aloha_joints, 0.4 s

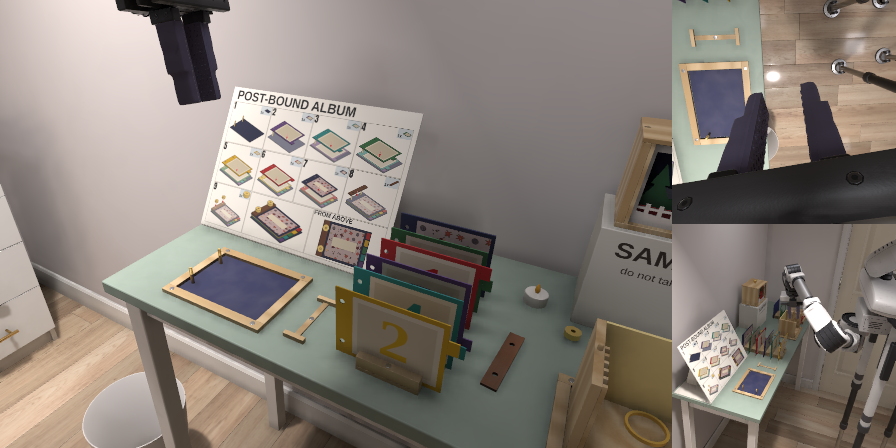R joints -71 113 53 123 38 96 22, 516 -48 369, -12 -21 -97, -99 -2 12, 26. Torso joints 633. Base. Camera 131 -333 468, 83 29 -48, 34 -94 1
[-1.241, 1.974, 0.933, 2.140, 0.670, 1.683, 0.376, 0.23, 0.633, 0.000, 0.000, 0.000]

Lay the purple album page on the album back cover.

[-1.028, 1.849, 1.157, 2.123, 0.787, 1.442, 0.295, 0.23, 0.633, 0.000, 0.000, 0.000]
